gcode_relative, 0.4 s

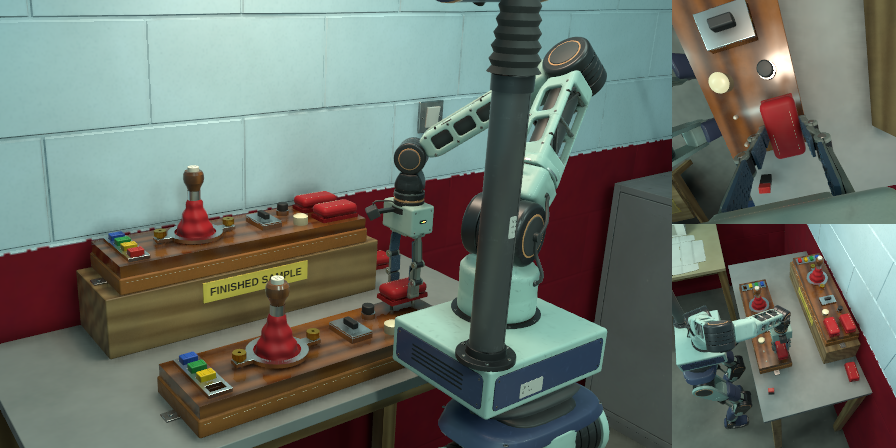R 373 -87 114, 1 0 -100, 100 1 1, 52. Base. Camera -780 907 751, 77 -55 -32, -57 -82 3

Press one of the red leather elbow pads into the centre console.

G91 G1 X-1.5 Y0.4 Z-4.7 A-0.2 B0.3 C0.1 S42.4
